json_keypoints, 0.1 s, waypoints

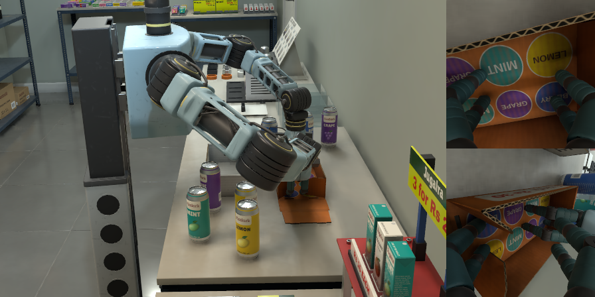R 398 -14 56, 10 76 -64, 9 63 77, 80, tips 19 -48 131, 19 47 132, -19 48 131, -19 -48 131. L 430 105 17, 0 0 -100, 37 93 0, 80, tips 19 48 131, 19 -48 131, -19 -48 131, -19 47 131. Base. Camera 25 -1410 699, 12 92 -36, 99 -14 -3
{"right": {"points": [385.2, -105.9, 132.7, 393.3, -45.8, 17.8, 402.0, 17.1, 94.5], "thumb": [18.7, -48.4, 130.9], "index": [18.6, 47.4, 131.6], "middle": [-18.6, 47.7, 130.8], "ring": [-18.6, -48.3, 131.4]}, "left": {"points": [430.2, 104.7, 136.5, 448.8, 150.8, 16.5, 411.9, 58.3, 16.5], "thumb": [18.6, 48.2, 131.1], "index": [18.6, -47.6, 131.2], "middle": [-18.6, -47.6, 131.1], "ring": [-18.6, 47.0, 131.1]}, "base": [0.0, 0.0, 0.000]}

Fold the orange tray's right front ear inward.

{"right": {"points": [372.3, -93.0, 127.9, 380.4, -29.6, 15.0, 389.0, 30.7, 92.6], "thumb": [18.8, -47.0, 130.9], "index": [18.6, 47.7, 131.5], "middle": [-18.6, 48.3, 131.7], "ring": [-18.6, -46.6, 131.3]}, "left": {"points": [428.5, 105.7, 126.9, 447.4, 153.9, 6.8, 408.9, 57.6, 6.9], "thumb": [19.4, 47.9, 131.9], "index": [18.6, -51.9, 131.4], "middle": [-18.6, -48.6, 131.0], "ring": [-18.6, 51.5, 131.1]}, "base": [-0.1, 0.0, 0.000]}
